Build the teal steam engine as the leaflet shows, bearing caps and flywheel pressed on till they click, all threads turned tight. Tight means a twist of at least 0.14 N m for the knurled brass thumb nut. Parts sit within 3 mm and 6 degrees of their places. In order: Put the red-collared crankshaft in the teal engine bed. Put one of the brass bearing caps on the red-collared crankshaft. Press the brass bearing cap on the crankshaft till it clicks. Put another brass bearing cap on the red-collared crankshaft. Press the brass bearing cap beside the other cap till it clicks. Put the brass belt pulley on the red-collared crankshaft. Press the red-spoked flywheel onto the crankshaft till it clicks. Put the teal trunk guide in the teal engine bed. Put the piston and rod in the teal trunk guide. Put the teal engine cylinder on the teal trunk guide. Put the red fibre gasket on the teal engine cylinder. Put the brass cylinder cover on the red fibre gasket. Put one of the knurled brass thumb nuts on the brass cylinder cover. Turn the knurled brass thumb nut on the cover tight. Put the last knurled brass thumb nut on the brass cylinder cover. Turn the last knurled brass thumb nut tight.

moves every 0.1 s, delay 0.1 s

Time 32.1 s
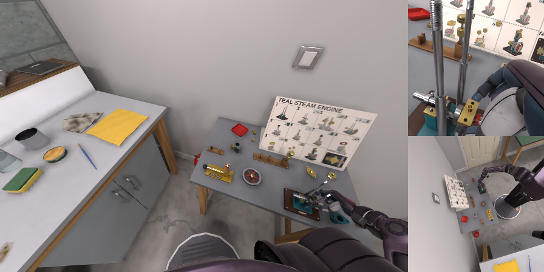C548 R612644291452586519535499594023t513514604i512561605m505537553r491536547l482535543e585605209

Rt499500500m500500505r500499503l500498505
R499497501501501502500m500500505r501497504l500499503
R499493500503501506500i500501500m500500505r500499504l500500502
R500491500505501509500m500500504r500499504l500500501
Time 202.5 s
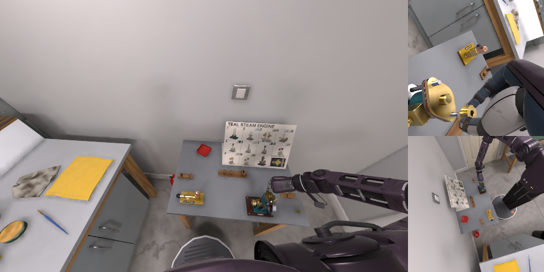C548 R576654307495594533400498491006t513525604i513551606m506538552r492536547l482535543e613560259

R498506501
R499505500
R499504500
hold
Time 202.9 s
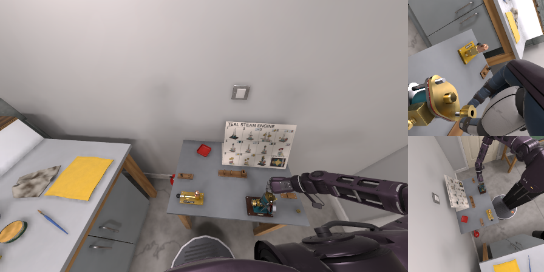C548 R575657307494594533400497491006t512525604i513551606m506538552r492536547l482535543e613563259

hold
hold
R499501500
R499502500
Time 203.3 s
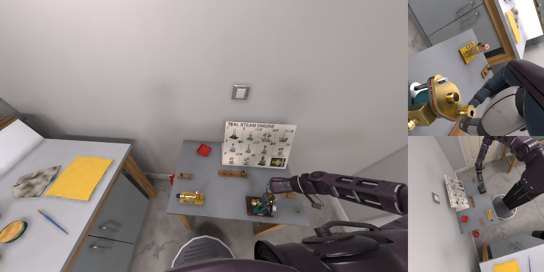C548 R575657307494594533400497491006t512525604i513551606m506538552r492536547l482535543e613563259

R498502500
hold
hold
R498501501500504500500
R498501501500508500500
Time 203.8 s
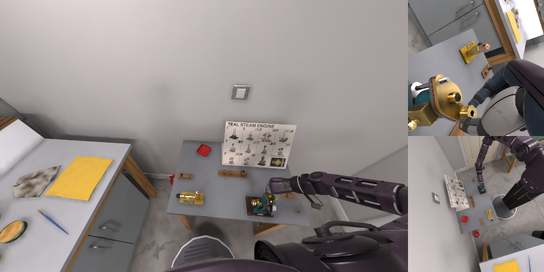C548 R575658307494594533400497491006t512525605i513550606m506538552r492536547l482535543e612564259

R498500500500510500500
R498500500500510500500
R497501501500509500500
R498501501500509500500
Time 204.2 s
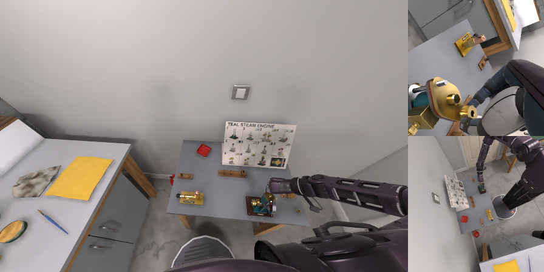C548 R575658307498594533400497503006t512525604i513550606m506538552r492536547l482535543e613562259

R497500501500511500500t504517495i503485495
R498500500500513500500
R498501500501515500500
R498501500501517500500
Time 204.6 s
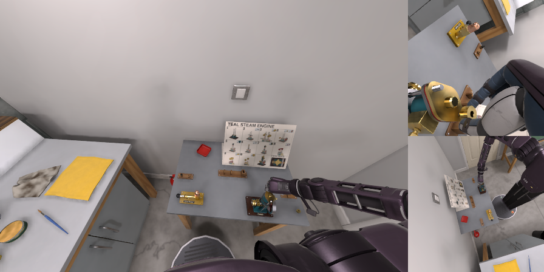C548 R575658307503594533402497518007t512524605i514549606m506538552r492536547l482535543e613563256

R498500501500519500500
R498500500500519500500
R498501500500519500500
R498501500500516500500
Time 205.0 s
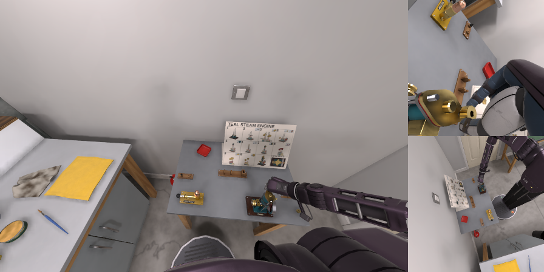C548 R575658307511594531409497542007t512524605i515549606m506538552r492536547l482535543e614565251

R498500501500512500500t503512497i500490497
R499500500500506500500t501504499i500497499e500501499
Rt500498500i500501500
Rt500496500i501503500
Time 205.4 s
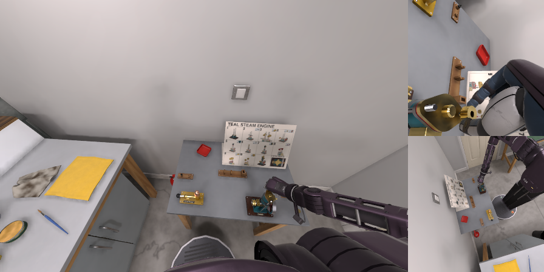C548 R575658307516594529418497557007t511524605i514550606m506538552r492536547l482535543e614566248

Rt500495500i500506500
Rt501495500i499507499m500499504r500499504l500499501
Rt501500500i498505499m500499505r500499503l500498504
Rt501502500i499502500m500500506l500499503
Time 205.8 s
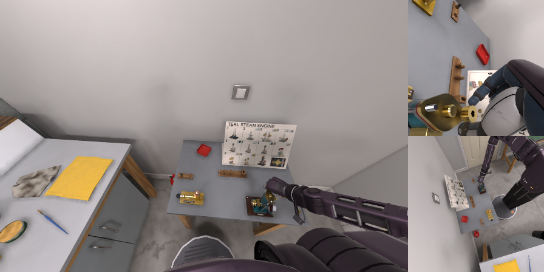C548 R575658307516594529418497557015t511519605i514556606m506538553r492535548l482535543e614566248

R498500501499500501500i499500500m500500505r500498503
R499500502494500503500m500500505r500498503l501499503
R499500502490500506500m500499503
R500499502490500506500i500499500m500500502r500500502
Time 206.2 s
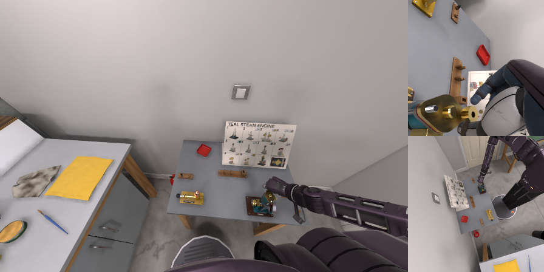C548 R575658307515595526418497557014t512521605i513558606m506537560r492533552l482533546e614565250

R500499502492500505500l500500502
R499499501493500504500
R500499502493500504500r500501501
R501499502490500505500
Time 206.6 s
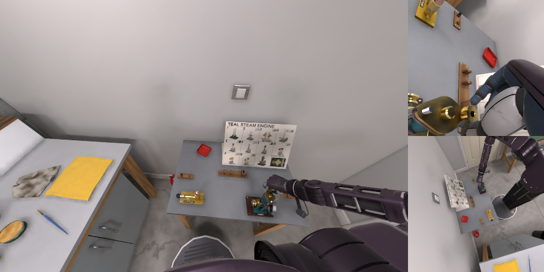C548 R575658307507599514418498557013t512521605i513557606m506537562r492533554l482532549e613562257

R501500502488500505500
R500500501490500504500
R499500500
hold
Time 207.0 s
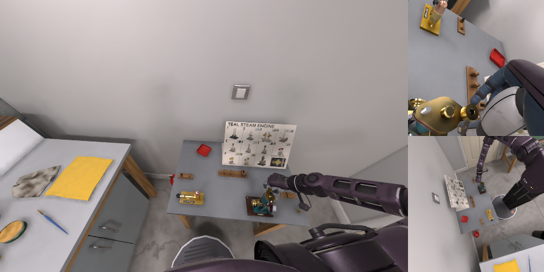C548 R576658307501600501418500557013t512521605i513557606m506537562r492534555l482533550e613562258

hold
Rt501501500
R499500500
Rt500501500
